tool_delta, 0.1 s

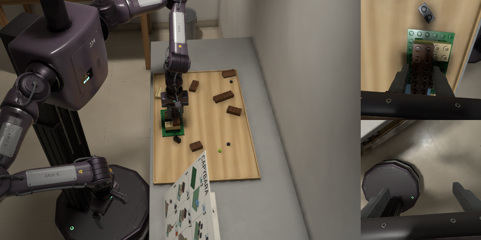R -279 1218 700, 0 100 0, -37 0 -93, 110. L -52 1215 1162, 0 100 0, -100 0 -9, 40. Base. Camera 1286, -2 73 68, 100 3 0

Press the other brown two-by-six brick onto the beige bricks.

R500500500 L499498484500500500506 B500500500
